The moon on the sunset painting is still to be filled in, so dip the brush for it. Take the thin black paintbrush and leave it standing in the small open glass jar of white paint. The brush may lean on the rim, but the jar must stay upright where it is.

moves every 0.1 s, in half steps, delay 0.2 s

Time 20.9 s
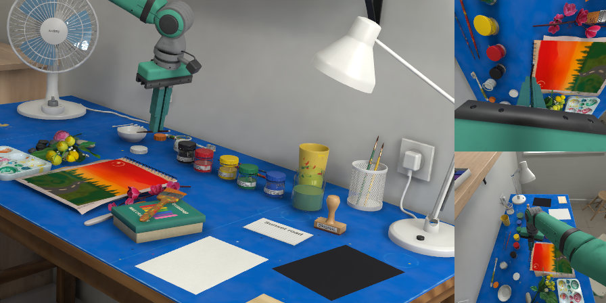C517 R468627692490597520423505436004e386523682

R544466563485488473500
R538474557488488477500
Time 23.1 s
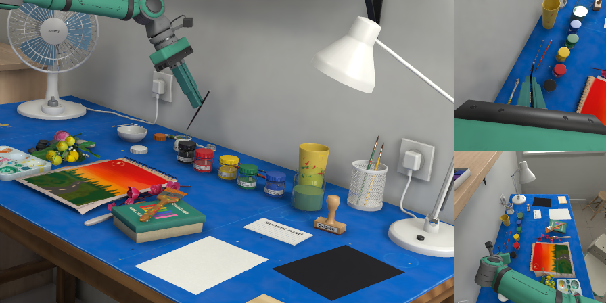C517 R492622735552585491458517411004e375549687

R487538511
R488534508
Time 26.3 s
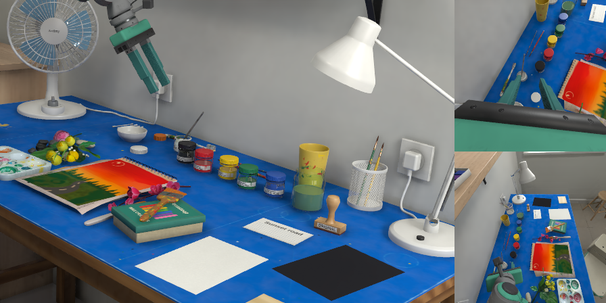C517 R466612734553585492458518411050e342542696

hold
hold
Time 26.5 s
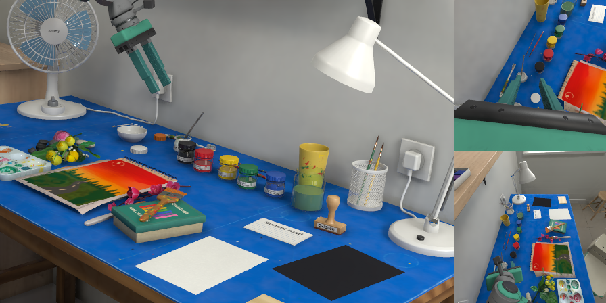C517 R467612733553585492458518411050e343542696

hold
hold
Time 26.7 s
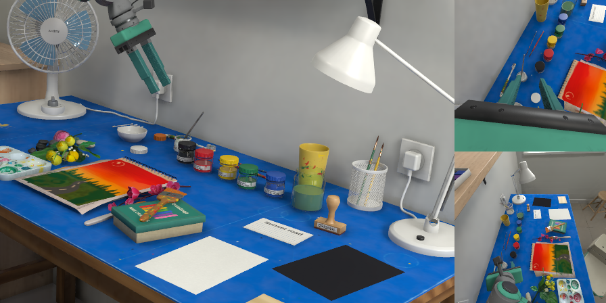C517 R466612734553585492458518411050e343542696

hold
R499498498
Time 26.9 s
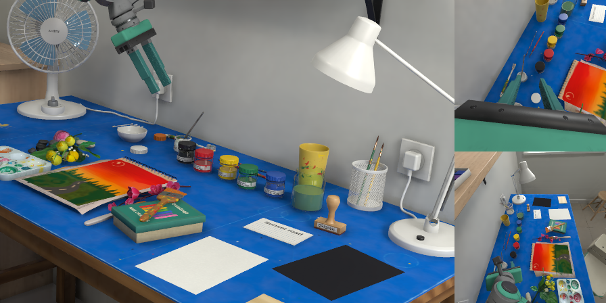C517 R467612734553585492458518411050e343542697

hold
hold
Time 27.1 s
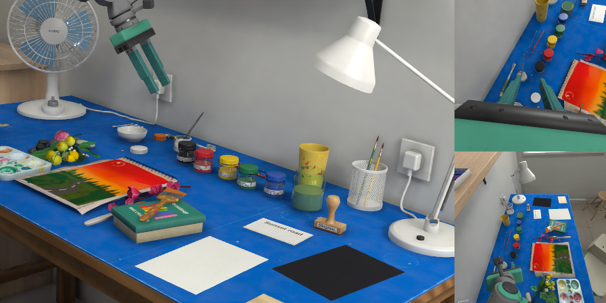C517 R466612734553585492458518411050e342542696

hold
hold
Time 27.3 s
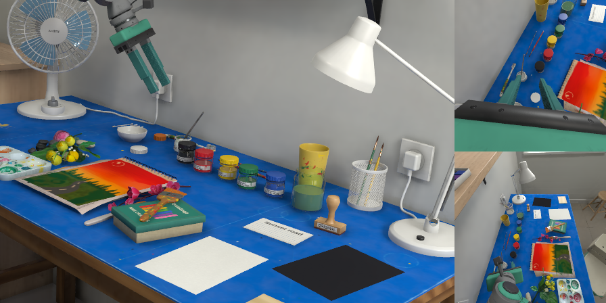C517 R466612733553585492458518411050e342542696

hold
hold
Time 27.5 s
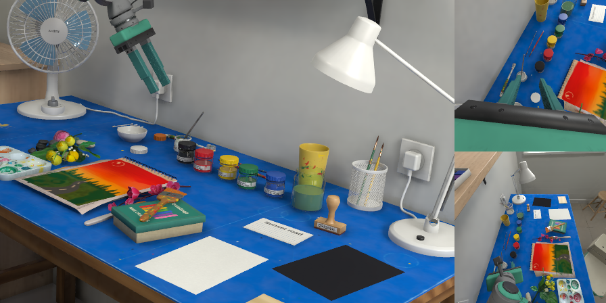C517 R466612734553585492458518411050e342542696

hold
hold
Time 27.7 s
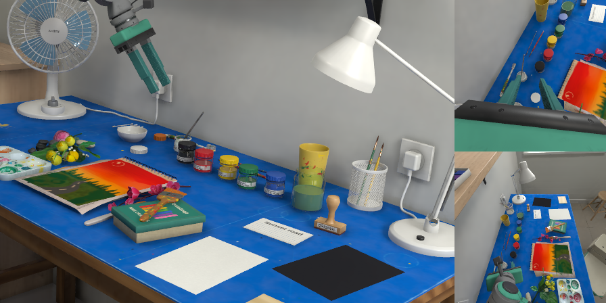C517 R466612734553585492458518411050e342542696

R502500499
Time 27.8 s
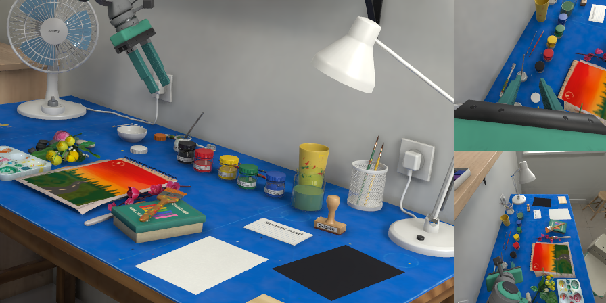C517 R466612734553585492458518411050e342542696

R500500500
done
